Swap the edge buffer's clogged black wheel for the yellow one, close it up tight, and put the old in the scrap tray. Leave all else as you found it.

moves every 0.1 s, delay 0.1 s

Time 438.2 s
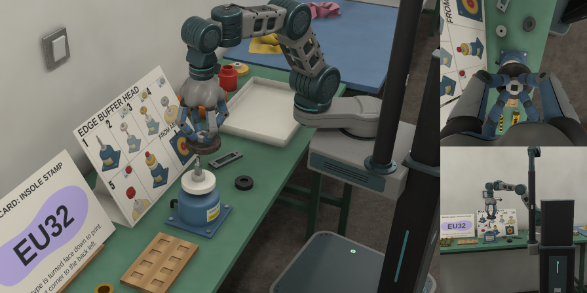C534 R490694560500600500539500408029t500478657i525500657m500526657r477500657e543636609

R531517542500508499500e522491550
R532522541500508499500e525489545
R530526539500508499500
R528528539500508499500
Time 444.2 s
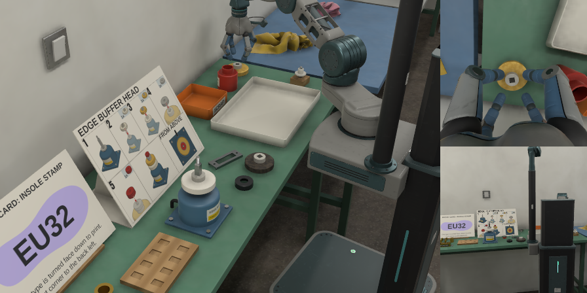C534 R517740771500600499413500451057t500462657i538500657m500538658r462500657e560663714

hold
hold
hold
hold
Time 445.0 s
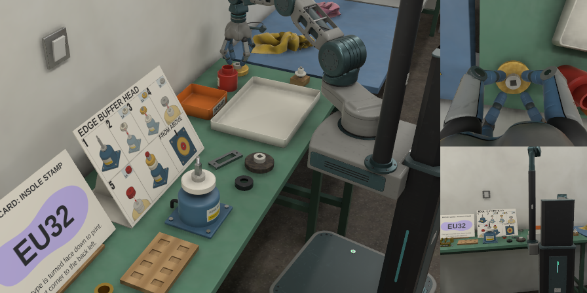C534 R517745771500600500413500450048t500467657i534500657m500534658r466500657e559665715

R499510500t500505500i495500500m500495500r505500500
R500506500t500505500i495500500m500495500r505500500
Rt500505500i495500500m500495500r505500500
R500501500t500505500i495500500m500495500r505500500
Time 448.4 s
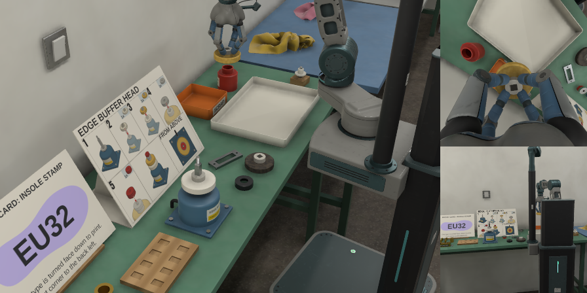C534 R504697687500600501449500414029t500476657i525500657m500524657r477500657e574629668

R493492446499492500500i471501484r528501484
R492493446500491500500i471501484r528501484
R492494445500491500500i471501484r528501485
R493495445499492499500i471501484r528501485
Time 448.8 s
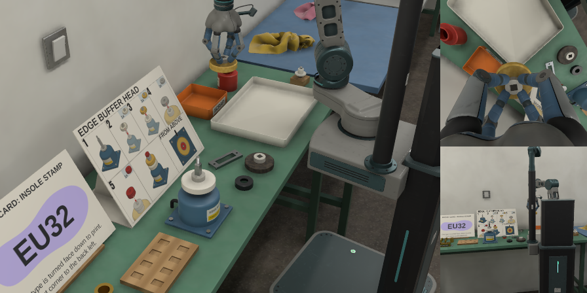C534 R500694664500600501460500408029t500476657i525500657m500524657r477500657e572628661

R493495445499492499500i471501483r528502484
R492496446500491500500i471502483r528502484
R492496445500491500500i471502483r528502484
R492496445500492500500i471502484r528502484
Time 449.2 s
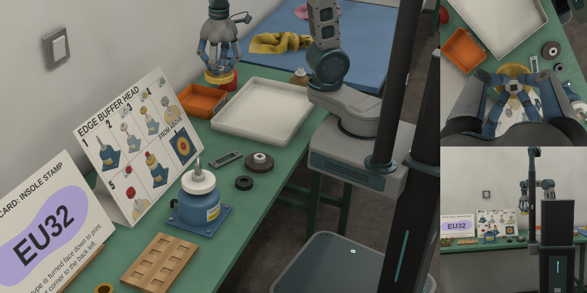C534 R497692640500600501472501404029t500476657i525500657m500524657r477500657e566629654

R493497445499492500500i471502484r528502484
R493498445499492500500i471502484r528502484
R492499446500492500500i471502483r528502484e479506478
R492499446500491501500i471502484r528502485
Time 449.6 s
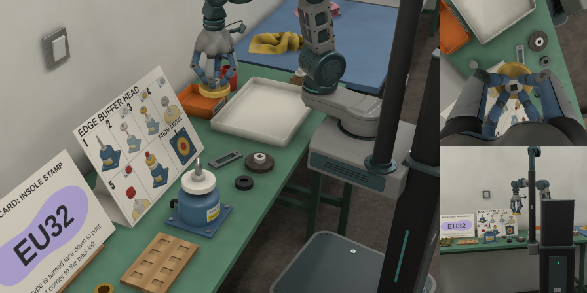C534 R494691617501600500484500401029t500476657i525500657m500524657r477500657e558630644

R492500446500491501500i471502483r528502484
R492500445500492500500i471502483r528502484
R492501444499492500500i471502483r528502484e477513469
R493501445499492500500i471502483r528502484e476518468
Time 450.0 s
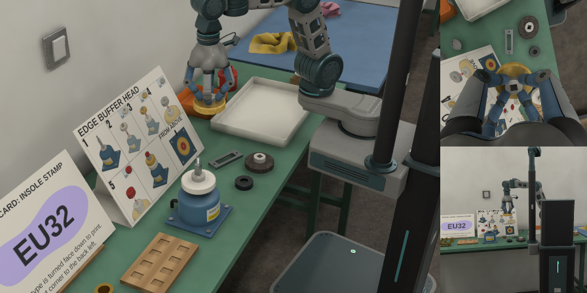C534 R490691596500600501495501400029t500476657i525500657m500524657r477500657e551632634

R493502446499491501500i471502483r528502484e478517464
R492504445500491501500i471502483r528502484e479517462
R493506445500492500500i471502483r528502484e481519459
R493507449499493500500i471502483r528502484
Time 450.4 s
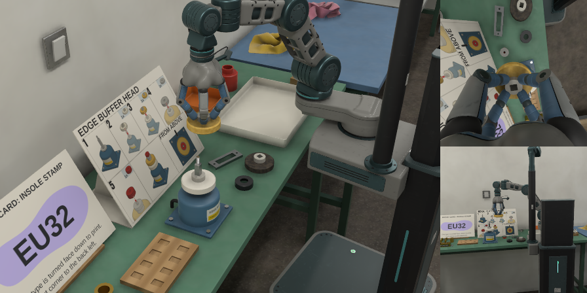C534 R487693570500600501509501400029t500476657i525500657m500524657r477500657e538642614

R494508457499494501500i471502483r528502484
R496509468500496501500i471502483r528502484
R497508482i471502483r528502484
R499506491499499500500i471502483r528502484
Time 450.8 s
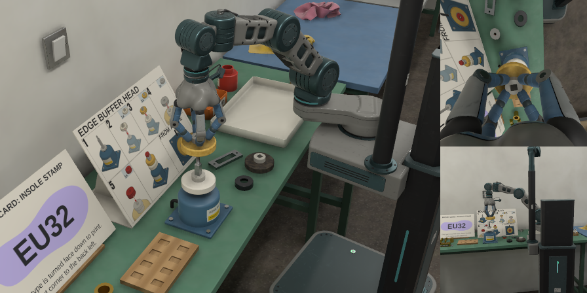C534 R484696553500600501516501401029t500476657i525500657m500524657r477500657e534647601

R500503497i471503483r528503484
Ri471503483r528503484
Ri471503483r527503484
Ri471503483r527503484
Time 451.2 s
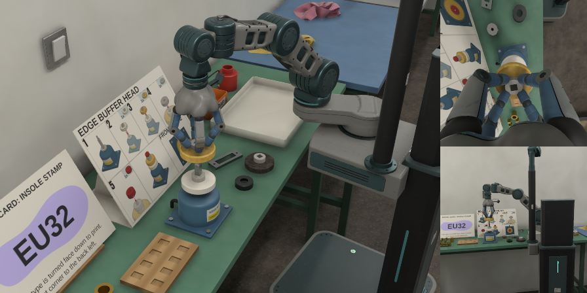C534 R484698551500600500517500401029t500476657i525500657m500524657r477500657e534647601

Ri471503483r528503484
R500502500i471503484r527503485
R500504500i471503483r527503484
R500505500i471503483r527503484
R500504500i471503483r527503484
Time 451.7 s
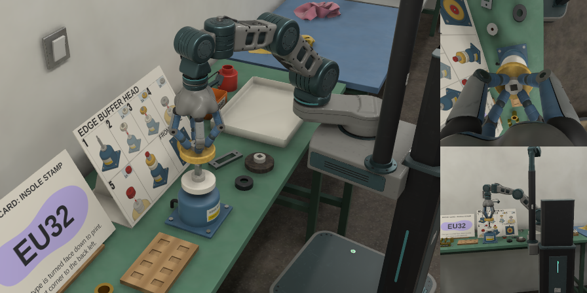C534 R484699551500600500517500401029t500476657i525500657m500524657r477500657e534648601

R500504500i471503483r527503484
R500505500i471503483r527503484
R500505501i471503483r527503484
R500505501i471503483r527503484
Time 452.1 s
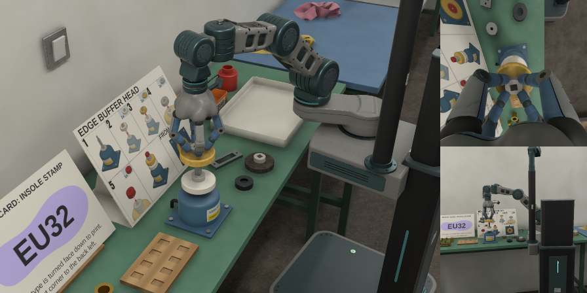C534 R484701551500600500517500401029t500476657i525500657m500524657r477500657e534648601

R500504501i471503483r527503484
R501504500i471503483r527503484
R501505500i471503483r527503484
R500505500i471503483r527503484
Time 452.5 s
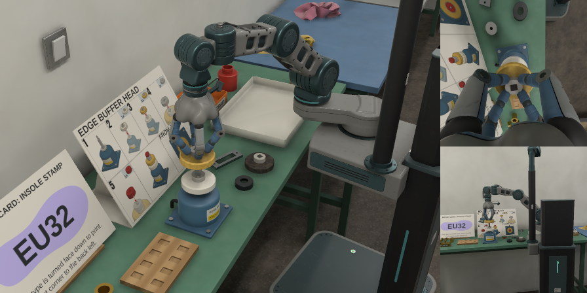C534 R484703551500600500517500401029t500476657i525500657m500524657r477500657e534649602

R500505500i471503483r527503484
R500505500i471503483m500471483r527503484
R501505500i471503483r527503484
R500504500i471503483r527503484
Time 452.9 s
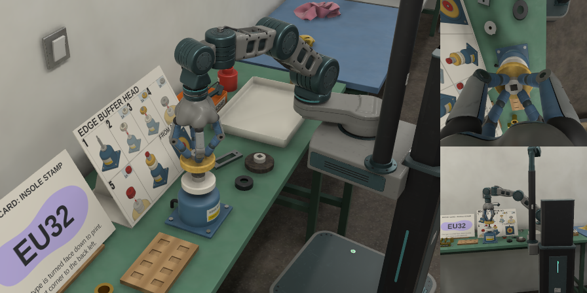C534 R484706551500600500517500401029t500476657i525500657m500524657r477500657e534651602

R500505501i471503483r527503484
R500505501i471503483r527503484
R500505500i471503483r527503484
R500505500i471503483r527503484
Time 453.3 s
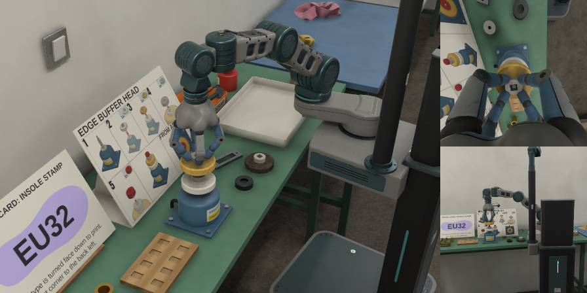C534 R484708551500600500517500401029t500476657i524500657m500524657r477500657e534653602

R500505500i471503483r527503484
R500505501i471503483r527504484
R500505501i471503483r527504484
R500505501i471504483r527504484
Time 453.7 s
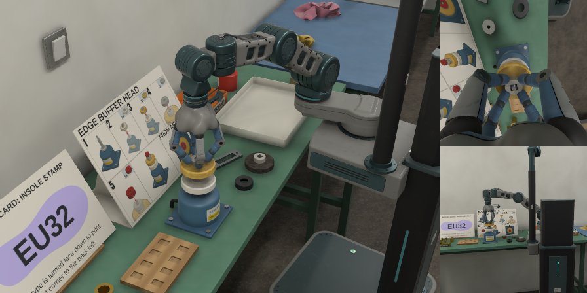C534 R484710551500600500517500401029t500476657i525500657m500524657r477500657e534656602

R500505500i471504483r527504484
R500505500i471504483r527504484
R500505500i471504483r527504484
R500504500i471504483r527504484
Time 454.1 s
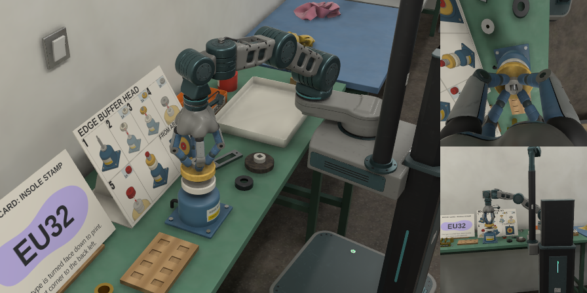C534 R484713551500600500517500401029t500476657i525500657m500524657r477500657e534658602

R500503500i471504483r527504484
Ri471504483r527504485e497494506
Ri471504483r527504484e497493506
Ri471504483r527504484e497493506
Rt500518491i471504483r527504484
Ri471504483r527504484
R500500500i471504483r527504484
Ri471504483r527504484
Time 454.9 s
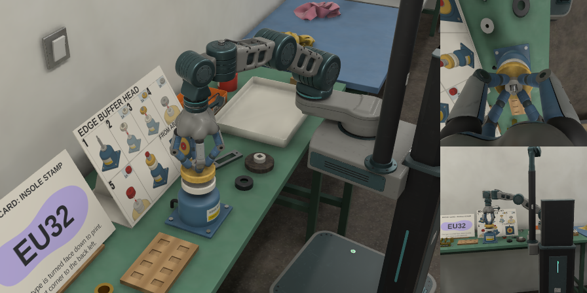C534 R484713551500600500517500401029t500476656i524500657m500524657r477500657e534659602

Ri471504483r527504485
Ri471504483r527504485
Rt500516493i475503486m500474486r524503487
R500501500t500507497i489502495m500489495r510502495
Rt500499500i501500500m500501500r499500500
R500502501t500497500i503500500m500503500r497500500
Rt500496500i504500500m500504500r496500500
R500495500t500485500i514500500m500516500r484500500
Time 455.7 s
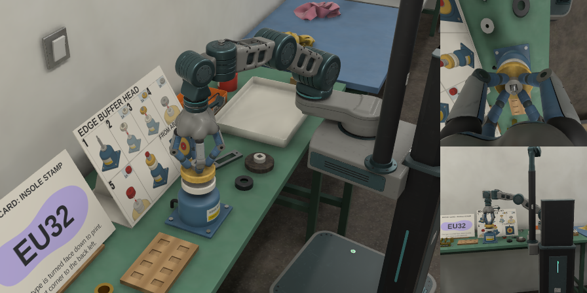C534 R484713551500600500517500401033t500474657i527500657m500526657r475500657e534659602

R500487500t500482500i517500500m500519500r481500500
R500477500t500489500i512500500m500513500r488500500
R500472501t500498500i504500500m500504500r496500500e505468498
R500471508500499500500m500499500e508464503
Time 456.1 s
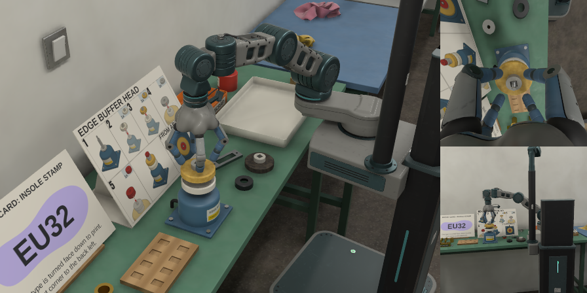C534 R484707552500600500517500401067t500457657i542500657m500543657r458500657e534650602

R502474518500497500500r501500500e512467510
R502483534500495500500e514473523
R503495545500494500500e514479534
R502509550500494500500e513484538
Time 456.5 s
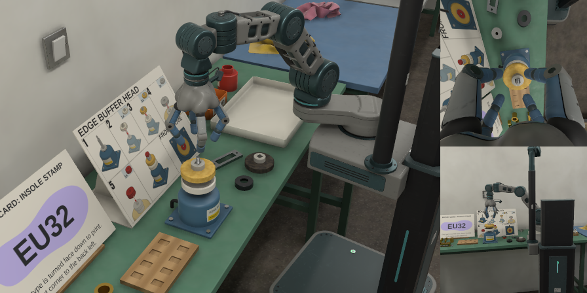C534 R484698559500600500521500402064t500459657i541500657m500541657r459500657e538641607

R503521548500494499500e512489535
R502532541500493499500
R501540535500493500500
R501545529500493500500
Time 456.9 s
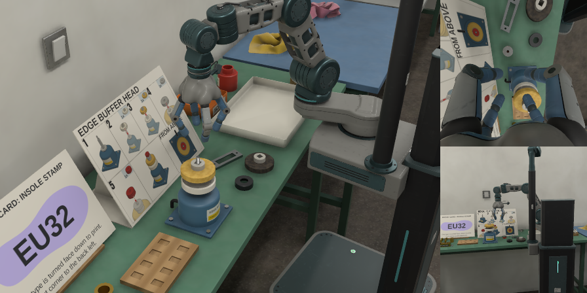C534 R485708580500600500532500405064t500459657i541500657m500541657r459500657e544635624

R502548522500493500500
R501550515500493500500
R501550511501494500500
R501543507500495500500
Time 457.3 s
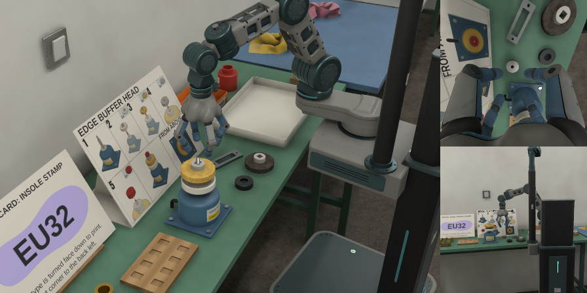C534 R486729589501600500541500409064t500459657i541500657m500541657r459500657e541638626

R500534503500497501500
R500523501
R500513500
R501506501500500500500
